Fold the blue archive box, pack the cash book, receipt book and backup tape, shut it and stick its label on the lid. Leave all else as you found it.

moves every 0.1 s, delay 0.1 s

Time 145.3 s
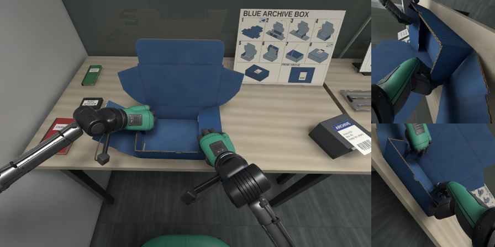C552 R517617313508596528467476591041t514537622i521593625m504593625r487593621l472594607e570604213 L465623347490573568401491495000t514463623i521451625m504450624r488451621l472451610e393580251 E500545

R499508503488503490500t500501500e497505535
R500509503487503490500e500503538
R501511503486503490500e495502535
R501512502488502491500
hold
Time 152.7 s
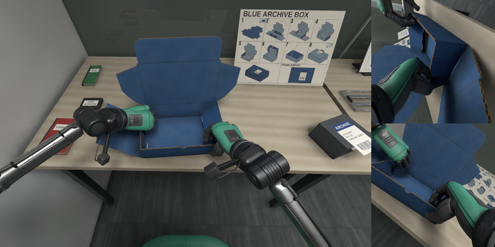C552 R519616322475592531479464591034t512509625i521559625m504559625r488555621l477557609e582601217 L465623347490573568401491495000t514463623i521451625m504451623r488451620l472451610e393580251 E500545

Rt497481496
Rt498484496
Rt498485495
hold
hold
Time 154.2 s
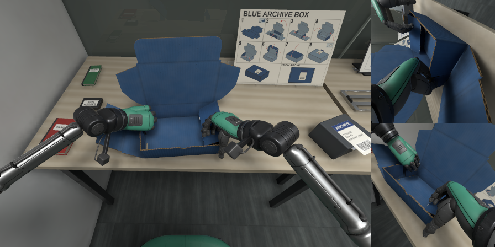C552 R518613326465593510454474585066t507478618i521559625m504559625r488554621l473556609e594596234 L465623347490573568401491495000t514463623i521451625m504451623r488451620l472451610e393580251 E500545

R501499512494485502500
R501499509496490502500
R500500504498496501500
Rt499501500
Rt498504501
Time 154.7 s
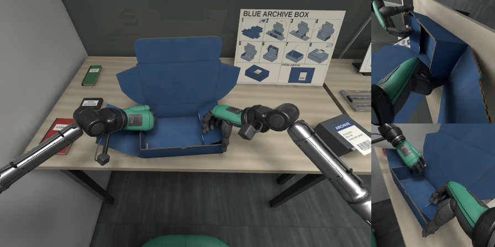C552 R518613329463593497441478577066t508478618i521559625m504559625r488554621l473556609e597592245 L465623347490573568401491495000t514463623i521451625m504451623r488451620l472451610e393580251 E500545

Rt498507503
Rt499511504i500507500m500508500r501507499l500509500
Rt499513505r502507499l500509501
Rt499509503i500507500m500509500r502507499l500510501
Rt498502500i500508500m500508500r500509500l500510500
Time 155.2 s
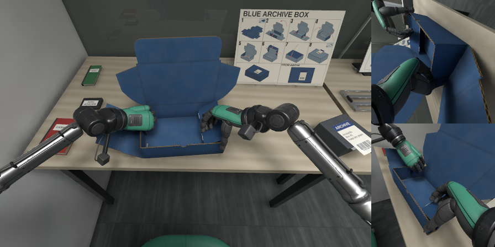C552 R518613329463593497441478578063t507488622i521565625m504566625r489560620l473564610e597592245 L465623347490573568401491495000t514463623i521451625m504451623r488451620l472451610e393580251 E500545

Rt497491495i500507500r499510501l499509500
Rt496484492r498509501l499507499
Rt497484491r499505501
Rt499493496
Rt500500501
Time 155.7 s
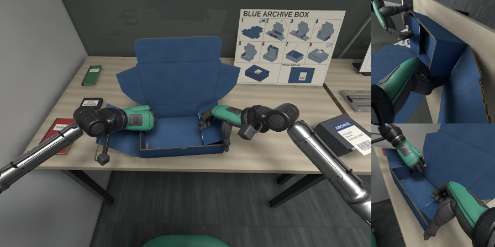C552 R518613329463593498441478578084t504473615i521572625m504573625r488572621l472575609e597592245 L465623347490573568401491495000t514463623i521451625m504451623r488451620l472451610e393580251 E500545

hold
Rt499500500
hold
hold
hold
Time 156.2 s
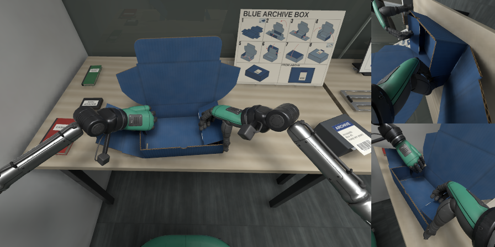C552 R518613329463593498441478578083t505475616i521572625m504573625r488572622l472575609e597592245 L465623347490573568401491495000t514463623i521451625m504451623r488451620l472451610e393580251 E500545

R500504502500501500500
R501507502500502500500
R501509502500502500500
R500509503500502500500
R500510503500502500500
R500512503499502500500
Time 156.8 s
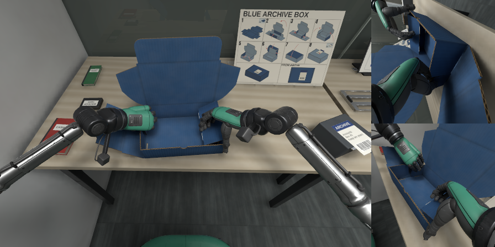C552 R518615330463593499443478579083t505474616i521572625m504573625r488572621l472575609e597592244 L465623347490573568401491495000t514463623i521451625m504451623r488451620l472451610e393580251 E500545

R501511503499502500500r499501500
R501511502499503500500l499499501
hold
R500506502l497497502
R500504502
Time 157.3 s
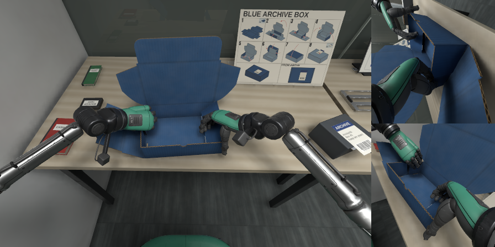C552 R518619330463593500446478582083t505474616i521572625m504573625r488573621l475577609e596593242 L465623347490573568401491495000t514463623i521451625m504451623r488451620l472451610e393580251 E500545

hold
hold
R501505502499501500500
R502507502499502500500
R502508502499503500500
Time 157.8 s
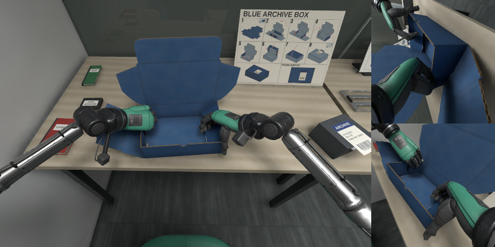C552 R518619331463593501447478582083t505474616i521572625m504573625r487573621l474575610e596594242 L465623347490573568401491495000t514463623i521451625m504451623r488451620l472451610e393580251 E500545

R502509502499503500500
R502509503499503501500
R503509503499503501500
R503509503499504500500r501499500l497502499
R504510503l496504498
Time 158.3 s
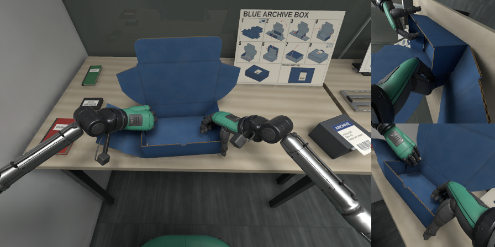C552 R519621331463593503451477584083t505474616i521572625m504573625r487573621l476576610e595594241 L465623347490573568401491495000t514463623i521451625m504451623r488451620l472451610e393580251 E500545

R503510502498503501500
Rl494503499
Rl493498500
R503506503l493494501
hold
R505506503496498500500
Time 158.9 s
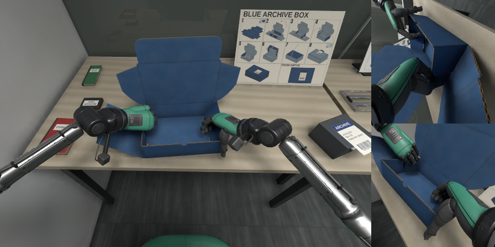C552 R519622331464593505453477585083t504475616i521572625m504573625r489573621l476579608e595595240 L465623347490573568401491495000t514463623i521451625m504451623r488451620l472451610e393580251 E500545

R506505502493495497500
R508504501490492495500
R508504501490491495500
R509504500491489495500l498496501
R509504500494487495500l499494502
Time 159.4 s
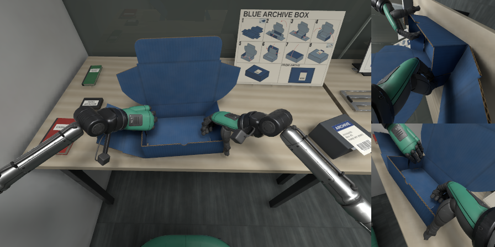C552 R520621331470595495443486581083t504475616i521572625m504573625r489572621l475578608e596592246 L465623347490573568401491495000t514463623i521451625m504451624r488451620l472451610e393580251 E500545

R510504500496485496500l499494502
R509505499498484496500l497492502
R509504498500484497500l496490501
R509504498502484497500l494491500
R508505498501486498500l493495500
